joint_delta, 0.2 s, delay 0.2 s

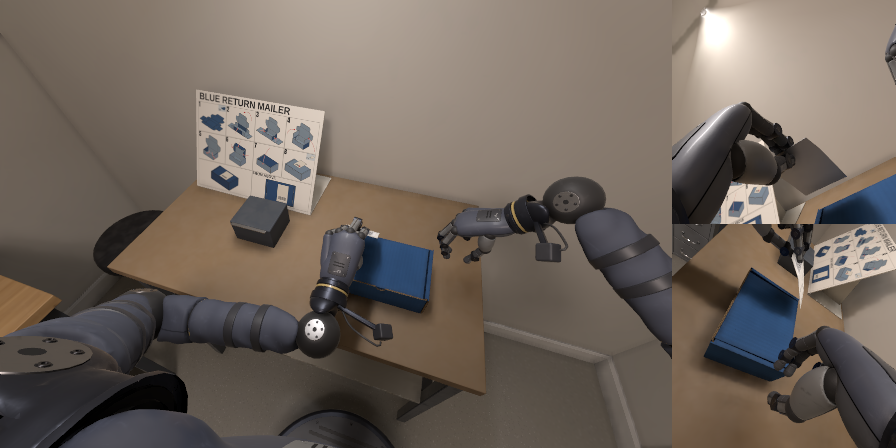R joints 52 40 -50 96 85 -75 -37, 523 -131 129, -1 0 -100, 18 98 0, 26, tips 15 26 125, 24 67 126, 6 67 125, -10 40 66, -21 39 60. L joints 27 36 -78 124 -65 -80 87, 485 81 170, 89 0 -45, -45 0 -89, 0, tips 16 -44 123, 24 -53 126, 7 -54 125, -10 -43 56, -22 -41 51. Torso joints 725. Base. Head 17 49. Camera 125 23 613, 63 20 -75, 30 -96 0

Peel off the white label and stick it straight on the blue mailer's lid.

R500500500500500500501501t500500500i500500500m500500500r500501500l500500500 L508355478402480478460500t505464478i493522488m498519488r500500500l501501500 B500500500
